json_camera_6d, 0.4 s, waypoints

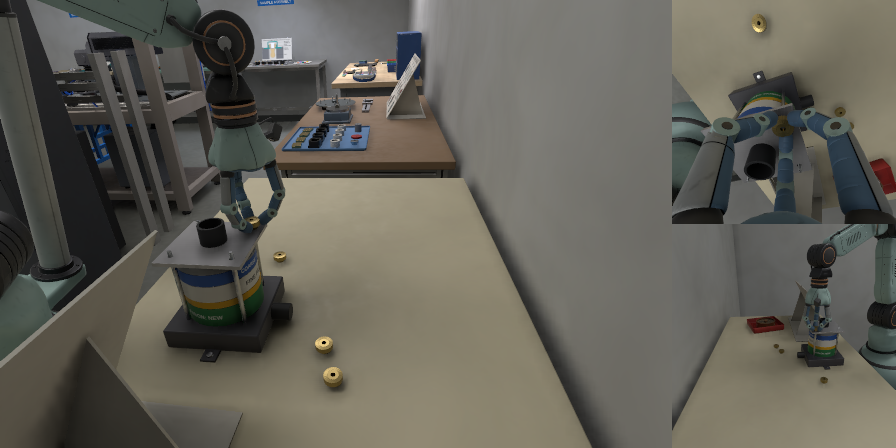R -132 -9 596, 5 88 47, 58 36 -73, 18, tips 0 -17 146, 14 5 145, -16 12 146. Base. Camera 431, -5 -88 -47
{"arm": {"position": [-0.132, -0.009, 0.596], "rotation": [0.812, -0.306, 0.497, 0.581, 0.357, -0.731], "gripper": 0.018, "thumb": [0.000, -0.017, 0.146], "index": [0.014, 0.005, 0.145], "middle": [-0.016, 0.012, 0.146]}, "base": [0.000, 0.000, 0.000]}

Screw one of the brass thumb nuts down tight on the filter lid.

{"arm": {"position": [-0.134, -0.008, 0.594], "rotation": [0.821, -0.293, 0.490, 0.569, 0.362, -0.738], "gripper": 0.015, "thumb": [0.001, 0.006, 0.132], "index": [-0.018, 0.008, 0.127], "middle": [0.004, -0.021, 0.124]}, "base": [0.000, 0.000, 0.000]}
